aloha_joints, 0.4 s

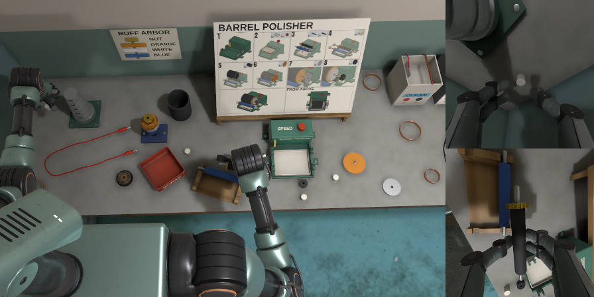R joints -13 26 124 22 -95 27, 396 -320 85, 23 -3 -97, 95 -21 23, 16, tips 0 -18 145, 12 15 147, -12 15 147. L joints 38 5 54 -8 -79 -47, 658 338 53, 22 22 -95, -71 70 0, 31, tips 0 25 146, 12 -24 147, -12 -24 147. Torso joints 821. Base. Camera 2 -253 1256, 37 0 -93, -2 -100 -1
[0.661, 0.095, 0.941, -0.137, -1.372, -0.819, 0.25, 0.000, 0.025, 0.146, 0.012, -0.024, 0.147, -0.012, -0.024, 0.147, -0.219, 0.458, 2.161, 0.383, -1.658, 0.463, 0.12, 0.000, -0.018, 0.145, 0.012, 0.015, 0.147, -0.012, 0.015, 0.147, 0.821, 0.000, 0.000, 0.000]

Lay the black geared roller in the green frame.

[0.660, 0.095, 0.942, -0.137, -1.372, -0.819, 0.25, 0.000, 0.024, 0.146, 0.012, -0.024, 0.147, -0.012, -0.024, 0.147, -0.356, 0.927, 2.021, 0.639, -1.065, 0.506, 0.01, 0.000, -0.002, 0.139, 0.012, 0.004, 0.142, -0.012, 0.004, 0.142, 0.821, 0.000, 0.000, 0.000]
